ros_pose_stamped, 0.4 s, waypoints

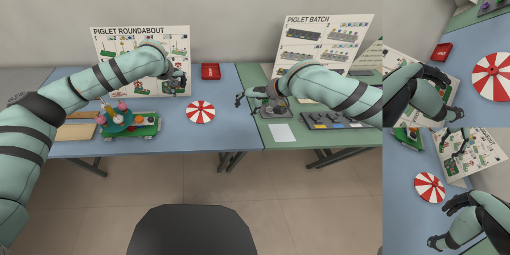R 513 -197 122, 0 0 -100, 70 71 0, 51, tips 13 8 105, 20 71 105, 5 71 106. L 603 61 131, 0 1 -100, -88 47 1, 46, tips 12 -10 105, 20 -69 105, 6 -69 106. Base. Head 1 46. Camera 171 1 516, 54 1 -84, 2 -100 0
right_pose: {position: {x: 0.5134, y: -0.1967, z: 0.1216}, orientation: {x: -0.379, y: -0.926, z: 0.002, w: 0.002}}
right_gripper: {position: 0.0505}
right_thumb: {thumb_x: 0.0129, thumb_y: 0.0079, thumb_z: 0.1046}
right_index: {index_x: 0.0203, index_y: 0.0707, index_z: 0.1053}
right_middle: {middle_x: 0.0054, middle_y: 0.0712, middle_z: 0.1057}
left_pose: {position: {x: 0.6035, y: 0.0613, z: 0.1310}, orientation: {x: -0.516, y: 0.857, z: 0.005, w: 0.001}}
left_gripper: {position: 0.0459}
left_thumb: {thumb_x: 0.0123, thumb_y: -0.0103, thumb_z: 0.1047}
left_index: {index_x: 0.0202, index_y: -0.0685, index_z: 0.1052}
left_middle: {middle_x: 0.0058, middle_y: -0.0691, middle_z: 0.1056}
base: {forward: 0.0000, left: 0.0000, turn_left: 0.000}
head: {pan: 0.017, tilt: 0.803}

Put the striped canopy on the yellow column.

right_pose: {position: {x: 0.5136, y: -0.1972, z: 0.1213}, orientation: {x: -0.379, y: -0.926, z: 0.001, w: 0.002}}
right_gripper: {position: 0.0504}
right_thumb: {thumb_x: 0.0123, thumb_y: 0.0076, thumb_z: 0.1046}
right_index: {index_x: 0.0203, index_y: 0.0703, index_z: 0.1053}
right_middle: {middle_x: 0.0053, middle_y: 0.0714, middle_z: 0.1057}
left_pose: {position: {x: 0.5952, y: -0.0222, z: 0.0850}, orientation: {x: -0.452, y: 0.892, z: -0.002, w: 0.001}}
left_gripper: {position: 0.0461}
left_thumb: {thumb_x: 0.0125, thumb_y: -0.0101, thumb_z: 0.1047}
left_index: {index_x: 0.0202, index_y: -0.0687, index_z: 0.1052}
